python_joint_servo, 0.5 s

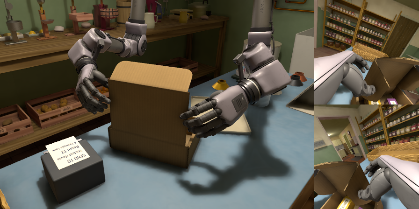R joints 1 5 110 54 -60 15, 507 -114 167, 6 85 -53, 99 -1 11, 48, tips 15 16 125, 23 78 126, 5 78 125, -14 79 122, -35 79 109. L joints 2 6 109 56 -60 14, 510 116 168, 5 -85 -53, -99 1 -11, 48, tips 15 -15 125, 23 -78 125, 5 -78 126, -14 -79 121, -35 -79 109. Torso joints 762. Base. Camera 1033 233 471, -82 -32 -46, -37 93 0
right.servo_j([0.011, 0.085, 1.916, 0.945, -1.042, 0.268])
right.gripper.move(0.048)
right.move_thumb(0.015, 0.016, 0.125)
right.move_index(0.023, 0.078, 0.126)
right.move_middle(0.005, 0.078, 0.125)
right.move_ring(-0.014, 0.079, 0.122)
right.move_little(-0.035, 0.079, 0.109)
left.servo_j([0.029, 0.099, 1.899, 0.970, -1.053, 0.252])
left.gripper.move(0.048)
left.move_thumb(0.015, -0.015, 0.125)
left.move_index(0.023, -0.078, 0.125)
left.move_middle(0.005, -0.078, 0.126)
left.move_ring(-0.014, -0.079, 0.121)
left.move_little(-0.035, -0.079, 0.109)
torso.move(0.762)
base.move(0.000, 0.000, 0.000)

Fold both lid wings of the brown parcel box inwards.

right.servo_j([0.011, 0.020, 1.918, 0.891, -1.059, 0.256])
right.gripper.move(0.029)
right.move_thumb(0.015, 0.025, 0.125)
right.move_index(0.022, 0.067, 0.126)
right.move_middle(0.005, 0.069, 0.125)
right.move_ring(-0.012, 0.068, 0.122)
right.move_little(-0.033, 0.069, 0.109)
left.servo_j([0.028, 0.035, 1.902, 0.915, -1.070, 0.242])
left.gripper.move(0.029)
left.move_thumb(0.015, -0.025, 0.125)
left.move_index(0.023, -0.069, 0.125)
left.move_middle(0.005, -0.067, 0.126)
left.move_ring(-0.013, -0.069, 0.121)
left.move_little(-0.033, -0.069, 0.109)
